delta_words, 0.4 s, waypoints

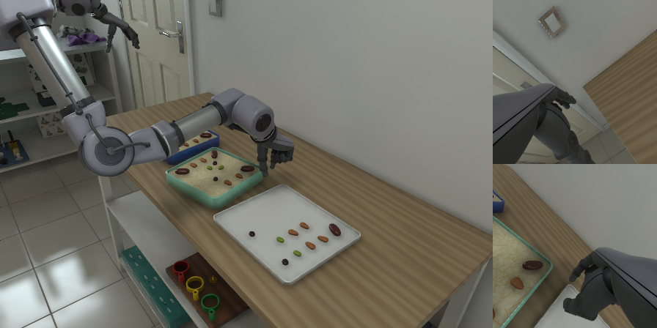R 70 529 868, 0 100 0, 60 0 80, 17, tips 15 24 124, 22 69 126, 5 43 74, -11 40 66, -27 37 59. L -486 363 1507, 0 100 0, -80 0 -60, 96, tips 15 12 123, 26 -105 124, 5 -106 125, -16 -106 122, -40 -102 103. Base. Camera 613, 0 51 86, 100 -1 0

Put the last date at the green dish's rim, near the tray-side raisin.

R right 71 down 1 near 79 cw 26 open 1t500500500i500500500m500500499r500500500l500500499 L right 0 B500500500
